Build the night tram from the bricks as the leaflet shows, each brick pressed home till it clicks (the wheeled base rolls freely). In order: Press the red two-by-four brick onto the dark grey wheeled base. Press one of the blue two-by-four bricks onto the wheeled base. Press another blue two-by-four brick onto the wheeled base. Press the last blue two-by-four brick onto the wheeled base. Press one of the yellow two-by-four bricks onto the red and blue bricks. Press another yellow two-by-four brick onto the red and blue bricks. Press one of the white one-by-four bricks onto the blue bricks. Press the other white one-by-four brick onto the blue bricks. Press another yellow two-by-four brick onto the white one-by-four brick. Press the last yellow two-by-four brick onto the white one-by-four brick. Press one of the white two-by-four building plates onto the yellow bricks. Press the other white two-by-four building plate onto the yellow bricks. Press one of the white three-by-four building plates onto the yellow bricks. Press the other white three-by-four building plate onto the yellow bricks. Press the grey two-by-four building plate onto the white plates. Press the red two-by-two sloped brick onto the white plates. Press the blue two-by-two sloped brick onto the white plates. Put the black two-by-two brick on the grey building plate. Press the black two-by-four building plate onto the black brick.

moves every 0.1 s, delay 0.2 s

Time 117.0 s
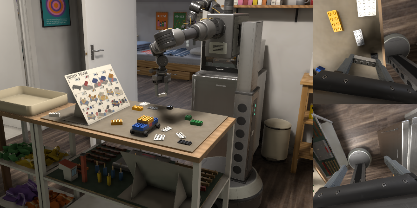C517 R571574885500600500551500586110e610495930 L510633733500600500581500559063e513542677

hold
hold
hold
hold
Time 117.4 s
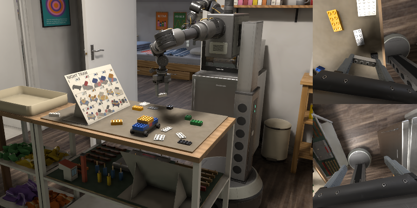C517 R571574885500600500551500586110e610495930 L510633733500600500581500559063e513542677

hold
hold
L498500497500498500500
L498500491500495500500
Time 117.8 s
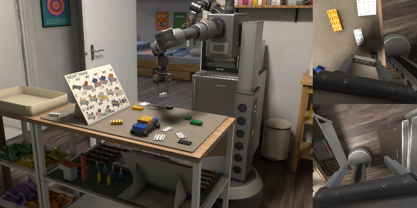C517 R571574884500600500551500586110e610495930 L510633733500600500581500559063e513542677

L496500482500490500500
L494500473500485500500
L490500463500479500500
L488500454500474500500
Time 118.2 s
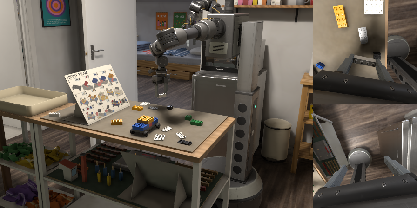C517 R571574885500600500551500586110e610495930 L509633728500600500575500566063e515541674

L486499448500470500500
L485499443500468501500
L484499441500467501500
L484500441500467500500
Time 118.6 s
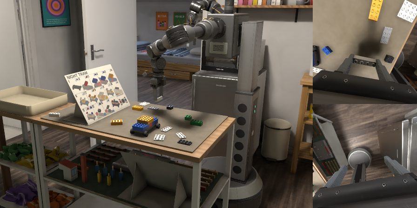C517 R571574885500600500551500586110e610495930 L503633709501600500545500589063e527536663

L484500441500467500500
L484500441499467500500
L484500441499466500500e512497493
L484500441499466500500e507501495
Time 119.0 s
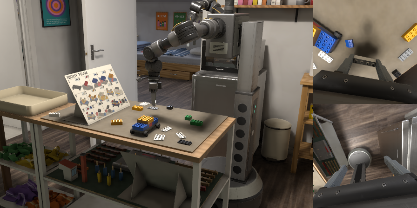C517 R571574885500600500551500586110e610495930 L496633686500600501500499600063e538531656

L484499441499467501500
L484499441499467501500
L484500442500467500500
L484500445500469500500
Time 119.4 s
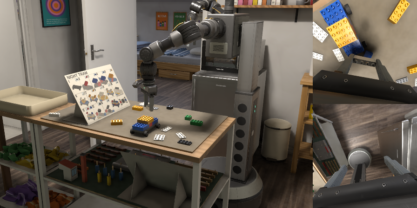C517 R571574884500600500551500586110e610495930 L490633661500600500454500589063e541530655

L486500451499472500500
L489500458499476500500
L492501469499482500500
L494502477499487500500
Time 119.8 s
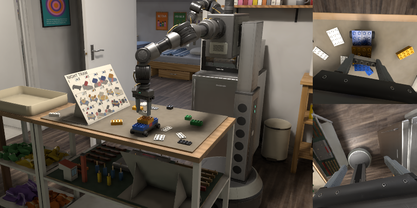C517 R571574884500600500551500586110e610495930 L483633640500600501422500562063e536533658

L496503487499493500500
L498504494499497500500
L500504499500499500500
hold
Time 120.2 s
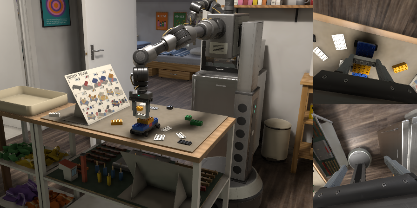C517 R571574884500600500551500586110e610495930 L481634632500600500413500549063e529537662

L500501500
L500500500
hold
hold
hold
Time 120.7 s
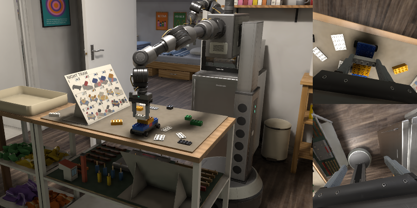C517 R571574884500600500551500586110e610495930 L481635632500600500412500548063e529538662

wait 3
L501505499
L501510499
L501513500
L500512502
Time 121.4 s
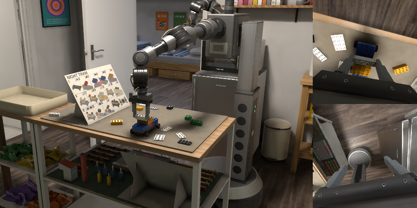C517 R571574885500600500551500586110e610495930 L481636631500600500412500548063e528538663

L500509502
L500506501
L502503499
L503501499
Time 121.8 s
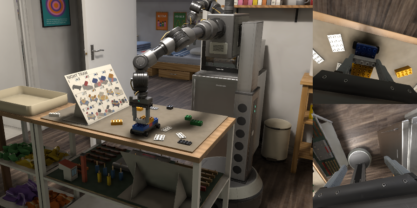C517 R571574884500600500551500586110e610495930 L481640632500600500412500548063e527540663

hold
L501501499
L499504500
L499507500
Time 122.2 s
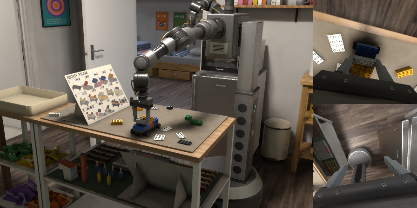C517 R571574885500600500551500586110e610495930 L482641632500600500412500548063e528540663

L499509501
L499511500
L499509500
hold
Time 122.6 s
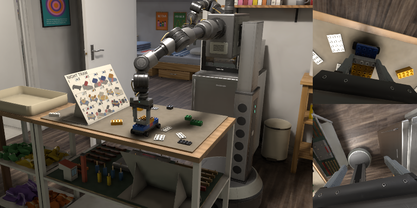C517 R572574885500600500551500586110e610495930 L482642632500600500412500548063e527541664

L499504500
L499501500
L499500500
hold
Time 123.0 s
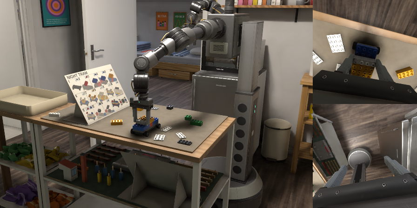C517 R572574885500600500551500586110e610495930 L481642632500600500412500548063e527541664

hold
hold
hold
hold
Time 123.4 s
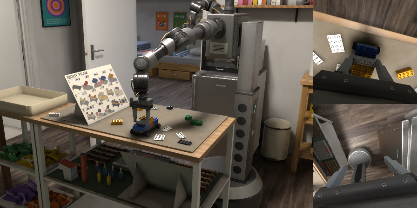C517 R571574885500600500551500586110e610495930 L481642632500600500412500548063e527540663

hold
hold
L500500501500501500510
L500500501500501500509
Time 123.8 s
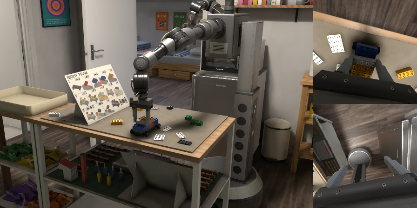C517 R571574884500600500551500586110e610495930 L481642632500600500412500548063e527540663

hold
hold
hold
L500497500
L500492500
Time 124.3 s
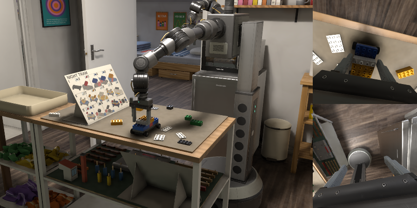C517 R571574884500600500551500586110e610495930 L481642632500600500413500549072e527540663

L500485500
L500477500
L501477503
L502483507500501500500
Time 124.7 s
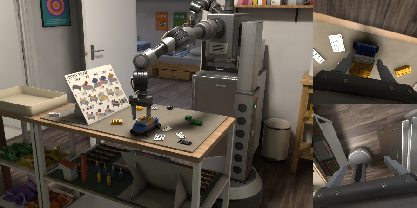C517 R571574885500600500551500586110e610495930 L481638632500600500413500549072e528539663

L504491515500503500500
L506497524500504499500
L507499535500507499500
L509500545500509500500
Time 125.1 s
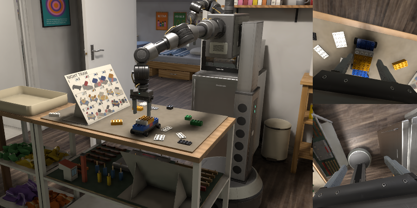C517 R571574884500600500551500586110e610495930 L482631636500600500414500551072e532535660

Re500499500 L512500554500510500500e517495491
L514500560501511500500
L513499563501512500500
L514500564501512500500
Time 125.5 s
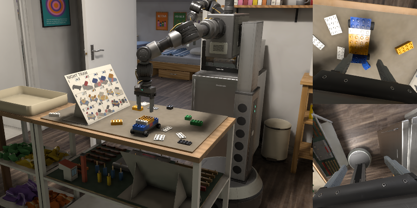C517 R571574885500600500551500586110e610494930 L486632655500600499421501561072e539531656

L513500565501512500500
L513500564501512499500
L514500563500513499500
L514501564500513499500
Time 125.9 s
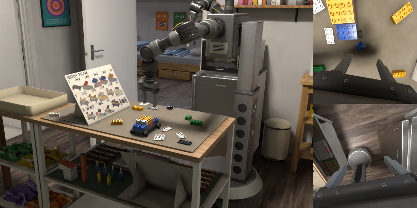C517 R571574884500600500551500586110e610494930 L492631680499600500432500574072e539531655

L514501563501512500500
L514500564501512500500
L514500563500512500500
L514500564500513499500e458514535
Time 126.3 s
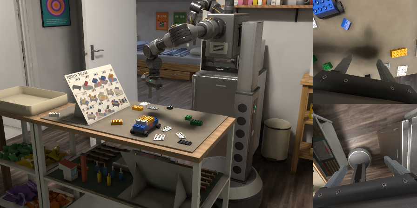C517 R571574885500600500551500586110e610494930 L498632705500600500446500584072e531534661

L513500563500512499500
L513499564501512500500
L514501562501512500500e458508552
L514500557500511499500e458496557
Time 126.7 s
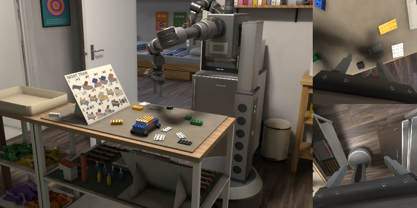C517 R571574884500600500551500586110e610494930 L504631731500600500462500592072e515540674

L511499549500509500500e464489555
L508499539500508500500e474492546
L506500528500506500500e484498534
L505500517e490498522
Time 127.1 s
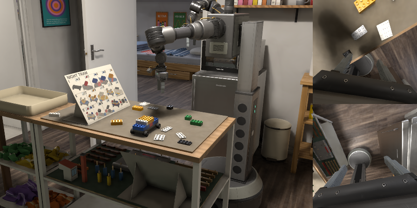C517 R571574885500600500551500586110e610494930 L509631755500600500477500597072e497539700

L503500509500502500500e494497511
hold
hold
hold
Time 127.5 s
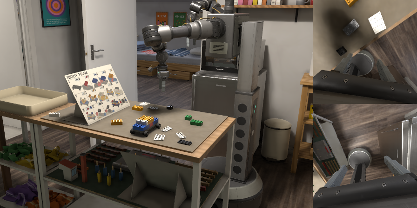C517 R571574884500600500551500586110e610494930 L511632759500600500480500598072e494539707

hold
B504500500
B512500500
B520500500
B527500500
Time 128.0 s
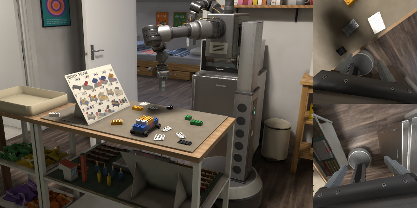C517 R571574885500600500551500586110e610494930 L510631760500600500480500598072e494539707

B534500500
B542500500
B547500500
B553500500
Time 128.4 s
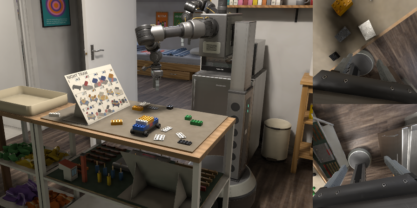C517 R559574891500600500551500586110e600494936 L499631766500600500480500598072e484539713

B558500500
B563500500
B566500500
B569500500
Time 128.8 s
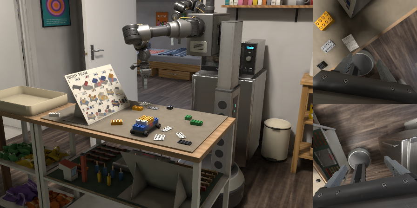C517 R539574903500600500551500586110e581494947 L479631778500600500480500598072e465539724

B571500500
B572500500
B572500500
B571500500
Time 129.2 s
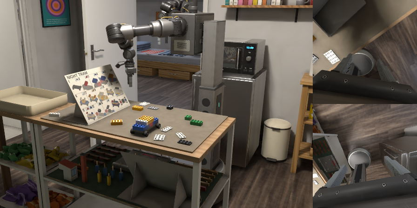C517 R513574919500600500551500586110e555494962 L453632793500600500480500598072e440539739

B570500501
B569500501
B563500500
B560500500
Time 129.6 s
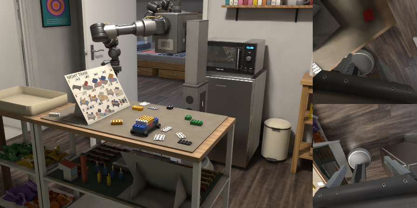C517 R486574934500600500550500586110e528494978 L426632809500600500480500598072e413539754

B555500500
B549500500
B544500500
B537500500
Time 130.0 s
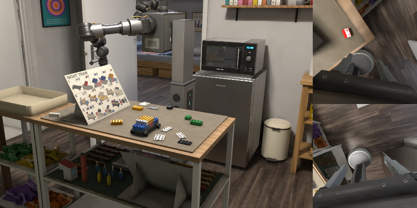C517 R464574947500600500551500586110e506494991 L404632821500600500480500598072e390539767

B530500500
B522500500
B514500500
B507500500
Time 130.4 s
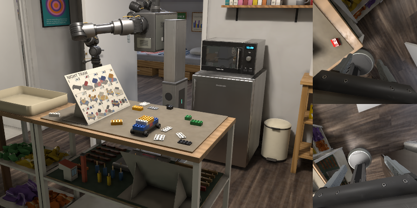C517 R451574955500600500551500586110e492494999 L391632829500600500480500598072e376539776

hold
hold
hold
hold
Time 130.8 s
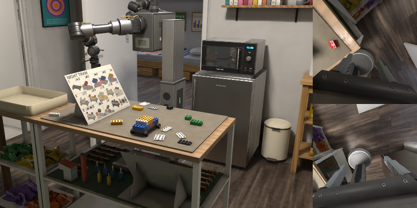C517 R449574956500600500551500586110e488494999 L389632830500600500480500598072e373539778

hold
L499500496500499500507
L498500490500497500500
L495500481500495500500
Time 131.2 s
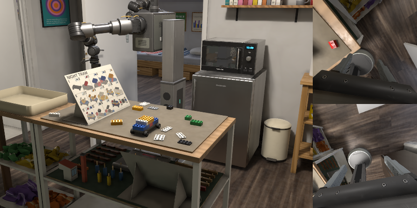C517 R449574956500600500551500586110e488494999 L389632830500600500480500598072e373539778

L492500472500493500500
L489500461500490500500
L486500451500487500500
L484500443500484500500
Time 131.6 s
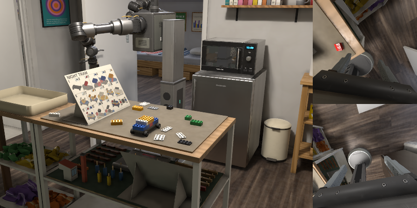C517 R449574956500600500551500586110e488494999 L387632822500600500472500596079e376538770

L483499439500483500500
L483499438500483500500
L482500437500483500500
L482500437500483500500
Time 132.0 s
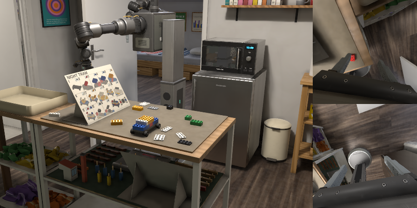C517 R449574955500600500550500586110e488494999 L380631799500600500452500588079e390537748

L482500437499483501500
L483500437499483501500
L482500437500483500500
L481500437500483500500
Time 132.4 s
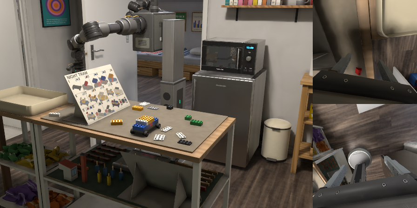C517 R449574956500600500551500586110e488494999 L372632773500600500433500574079e406535734

L482500437499483500500
L483500438499483500500e508501496
L482500437499482501500e502502500
L482500437500483501500e495503503
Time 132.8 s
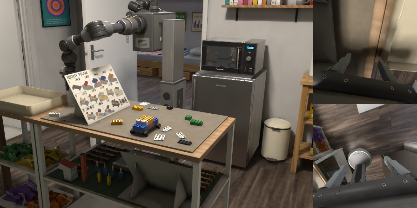C517 R449574956500600500551500586110e488494999 L364632748501600500417501556079e414534729

L481501437500483501500
L483506440499483500500
L484512444499484500500
L485520452499487500500
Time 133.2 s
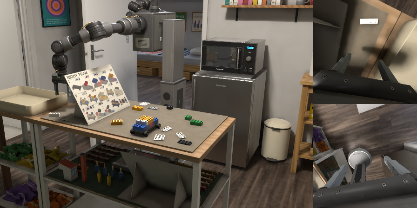C517 R449574955500600500550500586110e488494999 L357632722500600501406500534079e412535730

L486527459499489500500
L490529471499492500500e473538530
L493528481499495500500e486540523
L497521491e496530513
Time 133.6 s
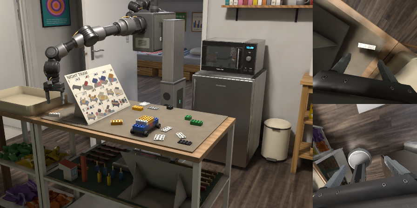C517 R449574956500600500551500586110e488494999 L351642703500600501401500515079e396547744

L500515498e500520507
hold
L500503501
hold
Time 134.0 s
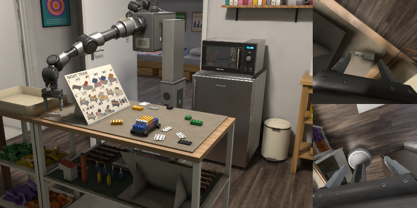C517 R449574955500600500550500586110e488494999 L350648700500600500401500514079e395555748

hold
hold
hold
L501503501
L501506501
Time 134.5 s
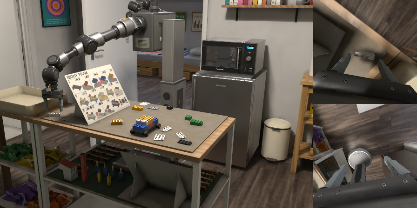C517 R449574956500600500551500586110e488494999 L350648700500600500401500514079e395556748

L501510501
L501513500
L500513500
L500510500
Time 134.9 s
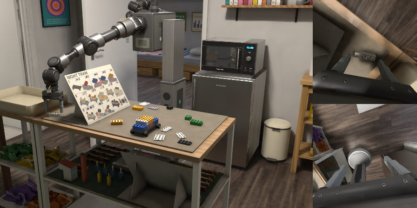C517 R449574956500600500550500586110e488494999 L350652700500600500401500514079e395560749

L500505500
hold
L500500500
L500500500500501500474
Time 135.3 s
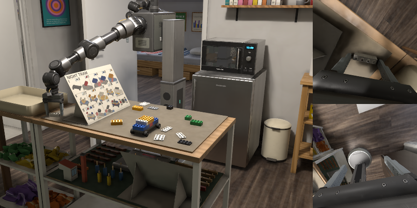C517 R449574956500600500551500586110e488494999 L350654700500600500401500514079e396564750

hold
hold
hold
hold
hold
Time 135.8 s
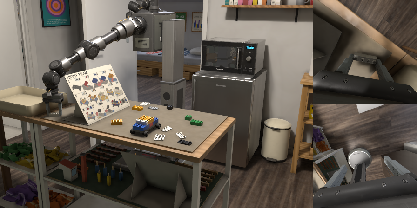C517 R449574956500600500551500586110e488494999 L350655700500600500401500515063e396564750

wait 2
L500495500
L500490501500499501500
L499483507501495502500
L500478516503492501500
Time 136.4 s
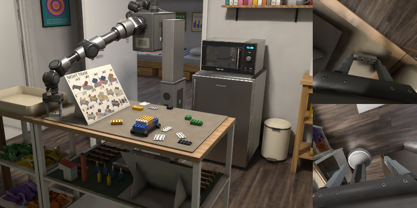C517 R449574955500600500551500586110e488494999 L350653700500600500401500514063e395561749

L502474530504491500500
L505474544505492500500
L507474555505498499500
L508475560504506499500
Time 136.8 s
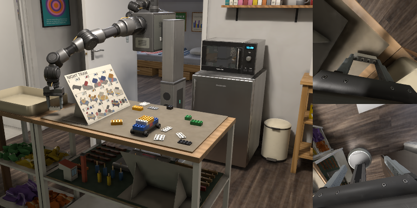C517 R449574956500600500551500586110e488494999 L350645708498600503400498504063e397548743

L508476561503513499500
L507477562502517501500
L507477563503520502500
L508476562503521504500
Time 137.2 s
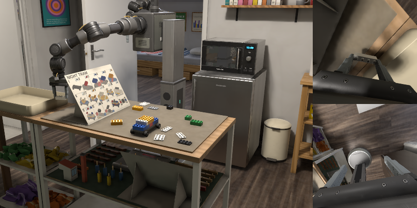C517 R449574956500600500551500586110e488494999 L354635732499600508401498514063e407536733

L508475562504522505500
L509474561506521507500
L509473561507521507500
L509472561508520507500
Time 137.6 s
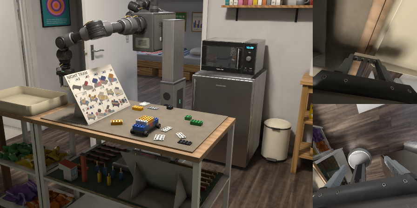C517 R449574956500600500551500586110e488494999 L357625757495599512410491542063e413533729

L509472561508520507500
L510470562509520507500
L511468561509520506500
L512468560509520506500
